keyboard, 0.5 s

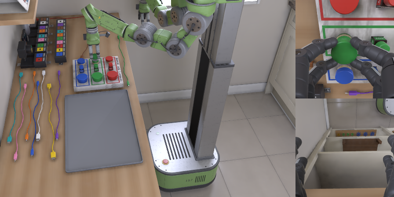R 4 1141 2059, 0 100 0, 17 0 -98, 126, tips 18 -74 147, 18 74 147, -18 74 147, -18 -74 147. L -260 1076 1571, 2 100 0, 16 -1 -99, 17, tips 20 15 146, 18 -18 146, -18 -19 145, -18 17 145. Base. Camera 1157, 2 66 75, 100 -3 0

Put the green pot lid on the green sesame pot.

L> f8 w1 x15 thumb -1 1 1 index 1 -1 1 middle 0 -1 1 ring 1 0 1
